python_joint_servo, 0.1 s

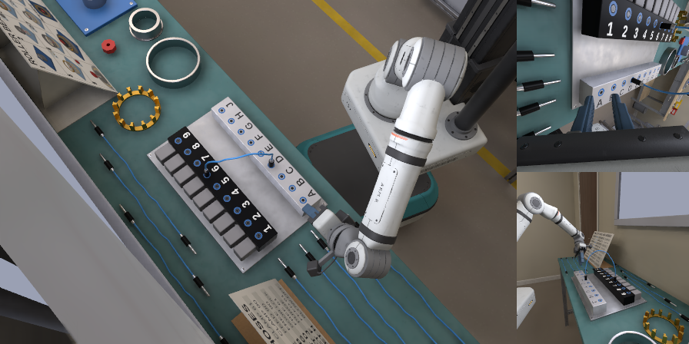R joints -49 32 94 -33 89 34, 451 270 98, 11 -72 -69, 42 -59 69, 25. Torso joints 412. Base. Camera 719 547 1195, -16 -35 -92, -93 37 2
arm.servo_j([-0.864, 0.561, 1.644, -0.582, 1.547, 0.585])
arm.gripper.move(0.025)
torso.move(0.412)
base.move(0.000, 0.000, 0.000)

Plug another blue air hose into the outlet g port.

arm.servo_j([-0.953, 0.567, 1.655, -0.561, 1.567, 0.249])
